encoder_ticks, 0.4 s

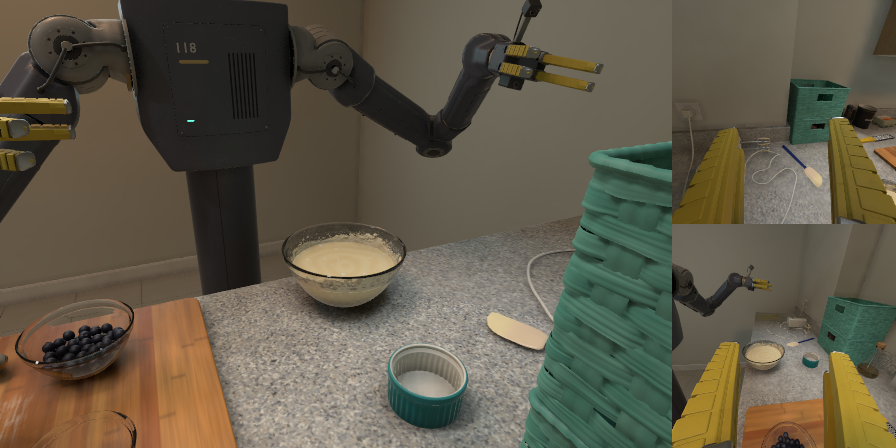R joints 14 38 22 131 -90 92 -55, 406 -248 299, 22 97 -8, 97 -22 -2, 100. L joints -19 57 51 138 -124 54 8, 463 475 352, 96 -26 -7, -24 -95 18, 101. Camera 933 -179 382, -82 42 -39, 45 89 1
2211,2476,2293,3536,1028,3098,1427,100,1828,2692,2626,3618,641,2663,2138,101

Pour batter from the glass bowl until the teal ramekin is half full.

2268,2472,2171,3553,863,3041,1615,45,1868,2743,2483,3616,548,2671,2218,45
